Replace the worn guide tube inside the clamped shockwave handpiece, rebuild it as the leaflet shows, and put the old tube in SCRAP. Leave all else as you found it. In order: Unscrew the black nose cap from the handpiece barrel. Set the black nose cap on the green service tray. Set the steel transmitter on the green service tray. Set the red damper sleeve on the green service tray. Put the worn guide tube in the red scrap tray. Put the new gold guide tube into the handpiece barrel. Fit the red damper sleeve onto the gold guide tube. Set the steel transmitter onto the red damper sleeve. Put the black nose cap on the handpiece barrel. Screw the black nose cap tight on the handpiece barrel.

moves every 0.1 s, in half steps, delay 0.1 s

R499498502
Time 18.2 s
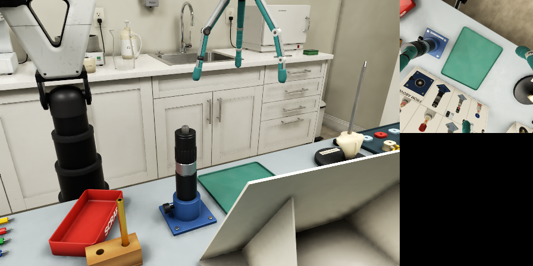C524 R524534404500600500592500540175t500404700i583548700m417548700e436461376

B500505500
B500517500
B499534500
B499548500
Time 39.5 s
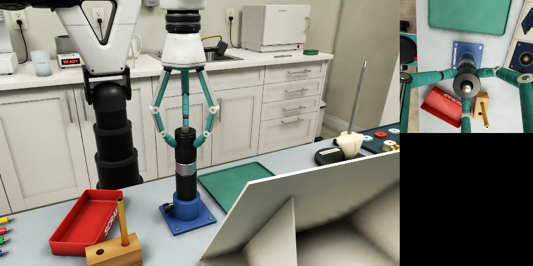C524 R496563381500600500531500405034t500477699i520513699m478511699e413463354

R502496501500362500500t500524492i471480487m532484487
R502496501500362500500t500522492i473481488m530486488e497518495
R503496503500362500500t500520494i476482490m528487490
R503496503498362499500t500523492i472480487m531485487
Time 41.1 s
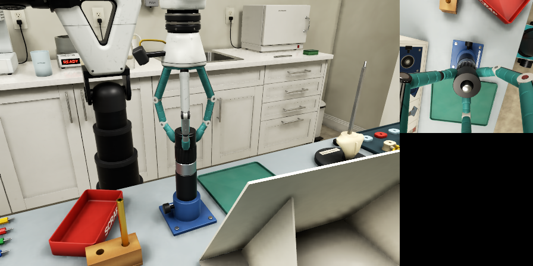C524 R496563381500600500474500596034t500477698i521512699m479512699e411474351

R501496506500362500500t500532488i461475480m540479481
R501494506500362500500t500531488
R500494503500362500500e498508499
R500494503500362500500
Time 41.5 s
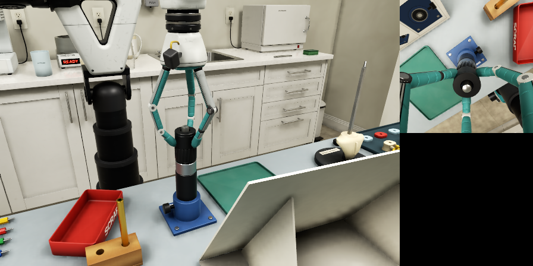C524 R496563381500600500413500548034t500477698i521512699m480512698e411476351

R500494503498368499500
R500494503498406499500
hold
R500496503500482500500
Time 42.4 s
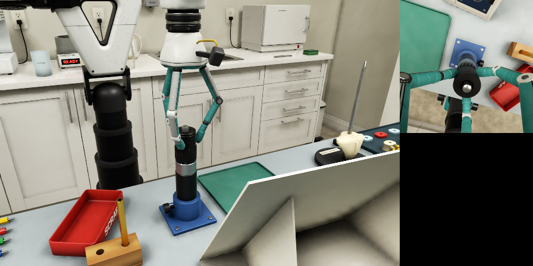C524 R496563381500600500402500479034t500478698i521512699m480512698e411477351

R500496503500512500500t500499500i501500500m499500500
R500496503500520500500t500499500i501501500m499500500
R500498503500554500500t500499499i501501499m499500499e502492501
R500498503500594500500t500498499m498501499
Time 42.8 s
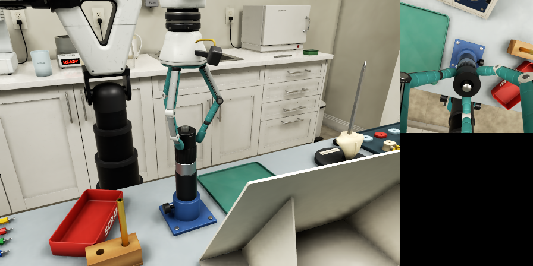C524 R496562381500600500401500487039t500475699i524513700m478513699e411477351

R500498503500624500500t500495500i503502500m496502500
R500498503500634500500t500494501e499488502
R502498501500636500500t500497501
R500498503500638500500
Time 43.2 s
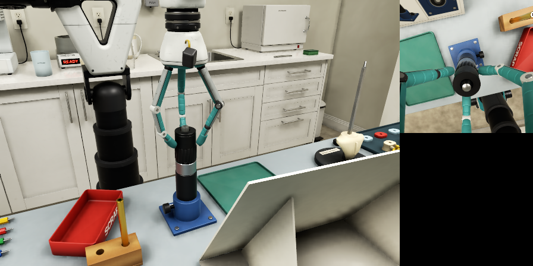C524 R496562381500600500415500553048t500469699i526515699m474515699e411474351

R502500504500638500500i501501500e503490503
R500500503500638500500
R500498503500638500500
R500498503502638501500e499490502
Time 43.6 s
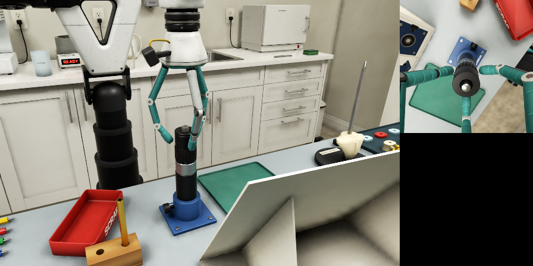C524 R496562381501600500478500598049t500469699i527516699m474515699e411473352

R500498503502638501500
R502498501500638500500
R502498504500638500500e505488504
R502498504500638500500
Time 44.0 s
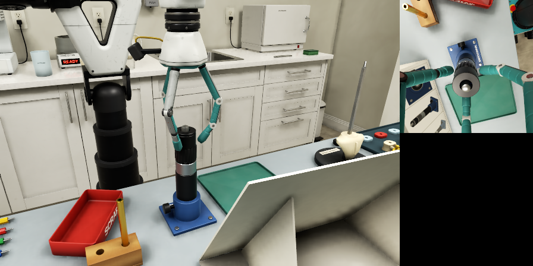C524 R496562381500600500555500584049t500469699i527516699m474515699e411471352

R500498503500638500500
R502498501500638500500e500486503
R502500501500638500500
R500498503500638500500e502484504
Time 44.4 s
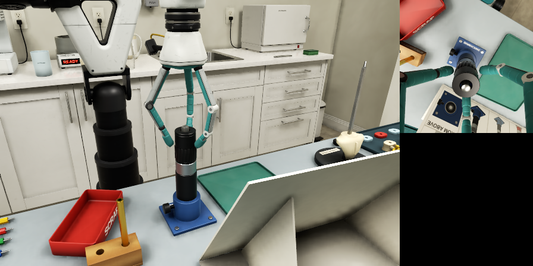C524 R496562381500600500600500509049t500469699i527516699m474515699e412468353

R502500504500638500500
R500498503500638500500e499480504
R500498503500638500500
R500498503500638500500
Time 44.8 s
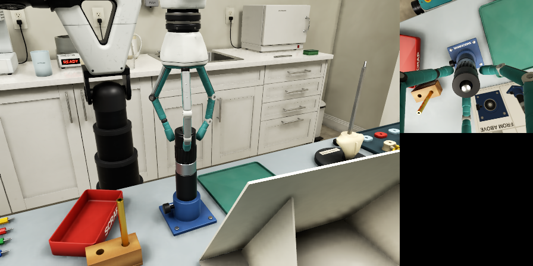C524 R496562381500600500582500443049t500469699i527516699m474515699e412465354

R500500503500638500500e499482504
R502498501500638500500
R502498501500638500500
R502498504500630500500e501482506
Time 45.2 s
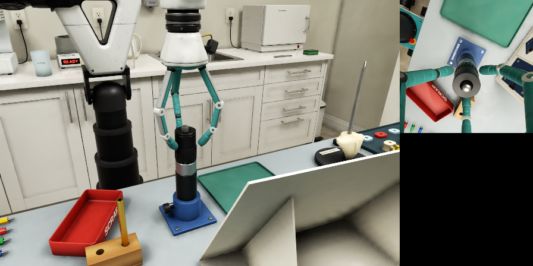C524 R496562381500600500506500400049t500469699i527516699m474515699e413462355

R500498503500594500500
hold
hold
R500500503500504500500
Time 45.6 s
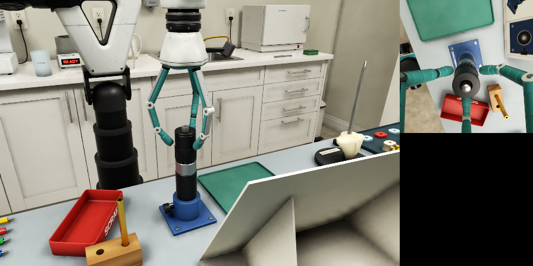C524 R496562381500600500466500406049t500469699i527516699m474515699e413460355

hold
hold
hold
R502498504500496500500t500504500i496498500m503498500
R502498504500494500500
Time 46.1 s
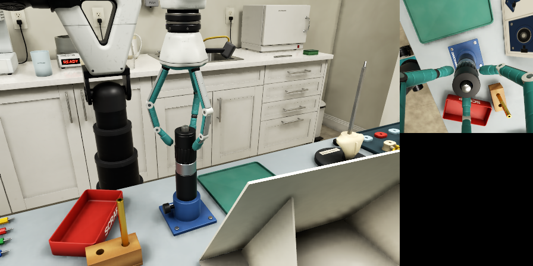C524 R496563381500600500466500406044t500472699i525515699m475514699e413460355

R502498504500492500500t500504500i496498500m503498500
R500498503498492499500t500504500i496498500m503498500
R500498503498490499500t500504500i496498500
R500498503500482500500t500501500i499499500m501500500
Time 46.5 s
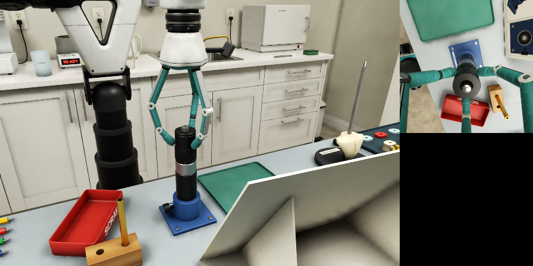C524 R496563381500600500470500405038t500475699i522513700m477513699e413461355

R500498503500448500500t500513496i482489494m518490495
R502498501500408500500t500527490i465479484m535481485e497514495
R500498503500378500500t500531488i461476481m538479482
R500496503500366500500t500529489i463476482
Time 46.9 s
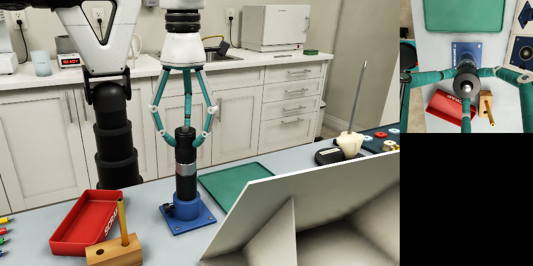C524 R496563381500600500512500401034t500478698i520513699m479512699e413463354

R502496501500364500500t500529489i463476481m539479482e495520493
R502496501500362500500t500530489i462475481m540479481
R502496501498362499500t500531488i460474480m541478480
R503496503498362499500t500533487i458473478m544476478e492516494
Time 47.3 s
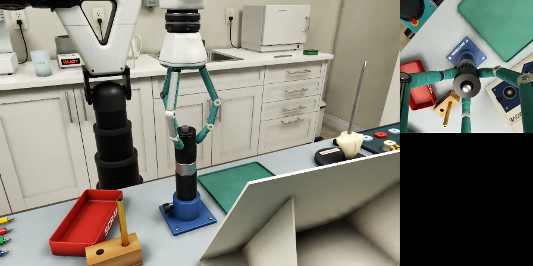C524 R496563381500600500579500439034t500478698i520513699m479512699e412466353

R503496503500362500500i457473477
R503496503500362500500m544477478
R503496503500362500500e500514497
R503496503500362500500
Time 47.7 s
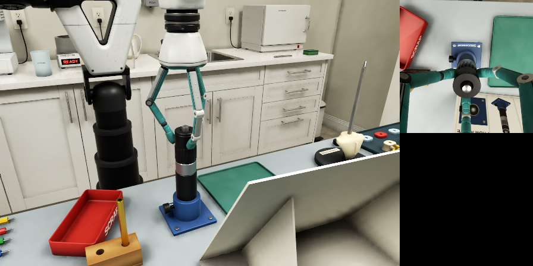C524 R496563381500600500599500514034t500478698i520513699m479512699e411469352

R502496504500362500500
R503496505500362500500e500514497
R503494505498362499500
R503494505498362499500
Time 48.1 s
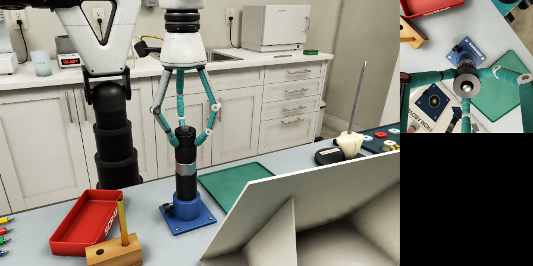C524 R496563381500600500559500581034t500478698i520513699m479512699e411471352

R503494505498362499500e497510497
R502494504500362500500
R502494504499362502500i458472477
R501494506500362500500e497512497
